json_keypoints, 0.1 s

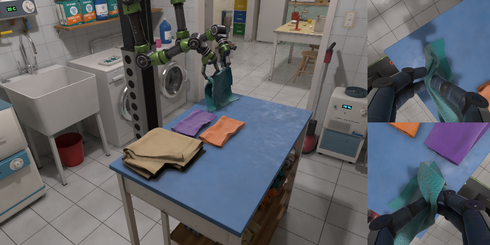R 522 -78 1057, 12 -2 -99, -79 -61 -8, 3, tips 0 -9 141, 12 11 144, -12 11 144. L 529 106 1065, 13 1 -99, 80 -59 10, 3, tips 0 10 142, 12 -11 144, -12 -9 144. Base. Camera 1265 -1389 1638, -51 70 -51, 82 57 -3
{"right": {"points": [508.5, -76.3, 1176.4, 531.5, -71.2, 1058.2, 513.2, -85.2, 1056.3], "thumb": [0.0, -9.4, 141.4], "index": [11.5, 10.5, 144.1], "middle": [-11.5, 11.0, 144.4]}, "left": {"points": [513.3, 105.3, 1183.9, 538.0, 99.1, 1066.0, 519.6, 112.7, 1063.7], "thumb": [0.0, 10.4, 141.9], "index": [11.5, -10.5, 144.1], "middle": [-11.5, -9.0, 143.8]}, "base": [0.0, 0.0, 0.000]}

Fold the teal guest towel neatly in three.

{"right": {"points": [477.7, -75.8, 1201.3, 503.3, -71.9, 1083.7, 488.0, -84.6, 1081.7], "thumb": [0.0, 13.2, 128.7], "index": [11.5, -8.2, 135.1], "middle": [-11.5, -8.2, 135.3]}, "left": {"points": [480.6, 108.8, 1210.7, 507.9, 103.9, 1093.6, 492.3, 116.1, 1091.1], "thumb": [0.0, -13.9, 127.7], "index": [11.5, 8.7, 135.2], "middle": [-11.5, 7.6, 135.8]}}
